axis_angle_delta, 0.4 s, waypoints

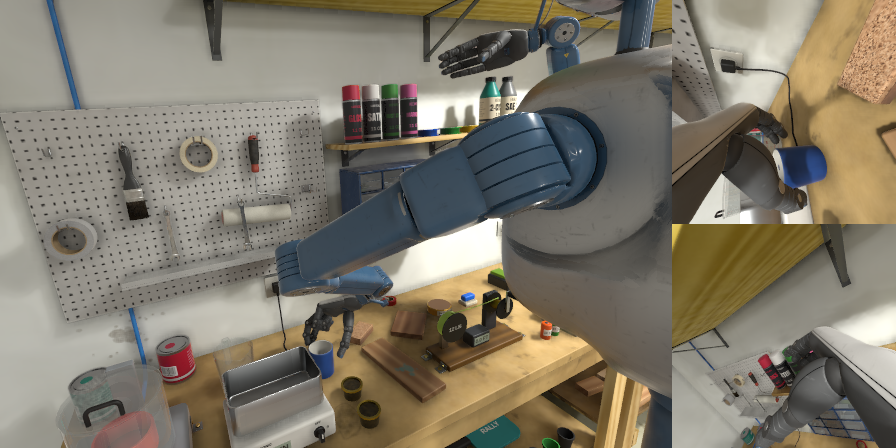R 577 -220 1851, 15 93 -35, 98 -10 16, 136, tips 21 -15 175, 30 148 177, 6 149 178, -18 150 173, -40 147 146. L 689 270 984, -30 61 -73, -90 -44 1, 104, tips 22 -4 177, 34 -129 178, 9 -129 178, -14 -57 94, -31 -56 85. Camera -216 677 1677, 85 -45 -27, -49 -87 -7

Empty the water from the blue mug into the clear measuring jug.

right position: 0.0 0.0 0.0; rotation: -0.75 -0.66 0.06 0.1
left position: -1.1 2.2 -2.4; rotation: 0.99 0.13 0.01 1.1; gripper: 10.1; thumb: 0.0 -0.1 0.0; index: 0.0 0.1 0.0; middle: 0.0 0.1 0.0; ring: 0.0 0.0 -0.1; little: 0.0 0.0 -0.1
